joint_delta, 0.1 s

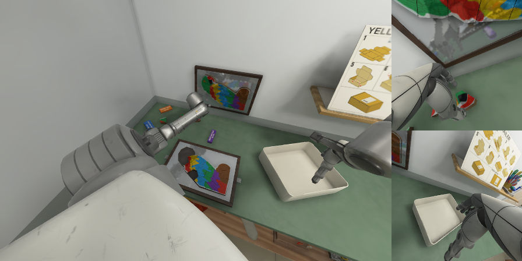R joints 79 41 -64 113 -127 93 -97, 561 -24 305, 0 0 -100, 100 0 0, 104, tips 9 -10 133, 25 112 135, 7 113 135, -11 113 131. L joints 16 39 -1 74 10 -68 53, 608 655 45, 0 0 -100, -61 -79 0, 40, tips 12 -12 134, 17 -90 135, 7 -47 80, -11 -43 71. Torso joints 821. Base. Head 50 47. Camera 107 63 719, 44 52 -73, 77 -64 0

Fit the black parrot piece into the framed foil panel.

L501497499495495501505501t500500500i500500500m500500499r500500499 B500500500
